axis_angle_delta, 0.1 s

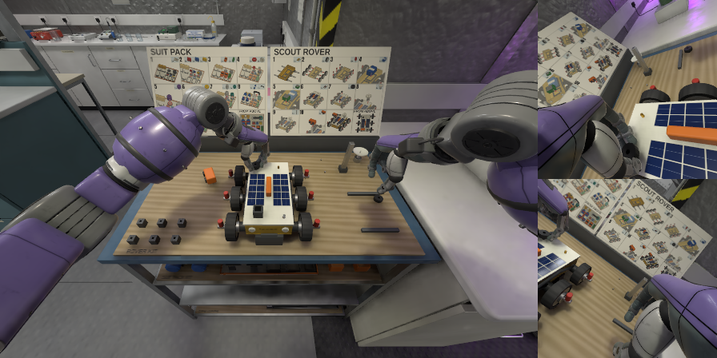R 458 -230 1030, 0 0 -100, 100 2 0, 19, tips 15 24 124, 16 71 125, 7 44 74, -10 40 66. L 594 38 959, 1 1 -100, -66 75 0, 17, tips 16 -29 124, 24 -61 126, 6 -62 125, -10 -43 56. Base. Head 0 45. Camera 166 0 1323, 71 0 -70, 0 -100 0

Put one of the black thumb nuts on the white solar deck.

right position: 0.0 0.0 0.0; thumb: 0.0 0.0 0.0; index: 0.0 0.0 0.0; middle: 0.0 0.0 0.0; ring: 0.0 0.0 0.0
left position: 0.0 -0.1 0.1; rotation: 0.00 0.02 -1.00 24.8; gripper: 0.2; thumb: 0.1 -1.3 -0.3; index: -0.1 0.8 -0.2; middle: 0.0 0.7 -0.3; ring: 0.0 0.0 0.0
base: 0.0 0.0 0.0
